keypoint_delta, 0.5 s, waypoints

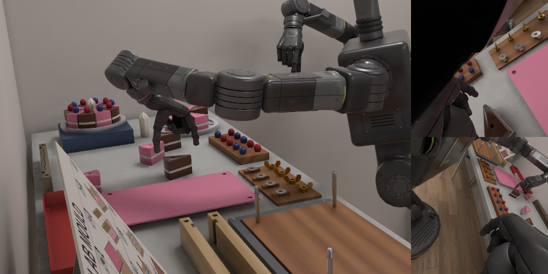R 270 324 1816, 0 100 0, -32 0 -95, 51, tips 15 1 125, 15 92 126, 6 43 74, -10 40 66, -21 39 59. L -99 395 1324, 0 100 0, -93 0 -38, 59, tips 15 3 124, 15 -98 125, 6 -44 74, -10 -40 66, -21 -39 59. Base. Camera 1337, -2 28 96, 100 7 0

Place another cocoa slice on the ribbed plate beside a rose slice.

R500500500498500496501500504t500500500i500499500m500500500r500500499l500500500 L499535500509501504492501497t500492501i500508501m500500499r500500499l501500500 B500500500
